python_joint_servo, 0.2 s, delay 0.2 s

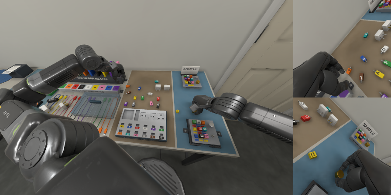R joints 91 24 -98 105 52 -57 54, 480 36 18, 0 0 -100, 78 63 0, 9, tips 15 30 125, 15 65 126, 6 43 74, -10 40 66, -21 39 60. L joints 119 108 -102 128 70 -70 34, 359 463 123, 0 0 -100, -98 -20 0, 10, tips 15 -29 124, 15 -65 125, 7 -43 74, -10 -40 66, -21 -39 60. Torso joints 219. Base. Head 37 46. Camera 112 51 499, 47 42 -78, 60 -80 -7
right.servo_j([1.584, 0.415, -1.707, 1.837, 0.915, -0.989, 0.948])
right.gripper.move(0.009)
right.move_thumb(0.015, 0.030, 0.125)
right.move_index(0.015, 0.065, 0.126)
right.move_middle(0.006, 0.043, 0.074)
right.move_ring(-0.010, 0.040, 0.066)
right.move_little(-0.021, 0.039, 0.060)
left.servo_j([2.072, 1.884, -1.777, 2.230, 1.230, -1.221, 0.586])
left.gripper.move(0.010)
left.move_thumb(0.015, -0.029, 0.124)
left.move_index(0.015, -0.065, 0.125)
left.move_middle(0.007, -0.043, 0.074)
left.move_ring(-0.010, -0.040, 0.066)
left.move_little(-0.021, -0.039, 0.060)
torso.move(0.219)
base.move(0.000, 0.000, 0.000)
head.move(0.650, 0.799)

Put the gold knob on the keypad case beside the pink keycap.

right.gripper.move(0.000)
right.move_thumb(0.016, 0.037, 0.123)
right.move_index(0.016, 0.057, 0.124)
right.move_middle(0.006, 0.043, 0.071)
right.move_ring(-0.010, 0.040, 0.063)
right.move_little(-0.021, 0.039, 0.057)
left.move_index(0.015, -0.064, 0.125)
left.move_middle(0.007, -0.044, 0.073)
left.move_little(-0.022, -0.039, 0.060)
